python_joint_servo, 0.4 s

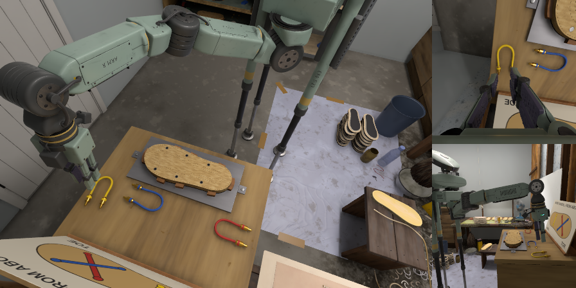R joints 43 108 -94 49 -73 91 162, 890 -199 939, 14 2 -99, -41 91 -4, 24. Torso joints 586. Camera 935 167 1438, -50 -27 -82, -54 84 5
arm.servo_j([0.756, 1.889, -1.635, 0.853, -1.283, 1.587, 2.831])
arm.gripper.move(0.024)
torso.move(0.586)

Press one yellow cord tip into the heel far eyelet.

arm.servo_j([0.657, 1.849, -1.666, 0.658, -1.314, 1.583, 2.726])
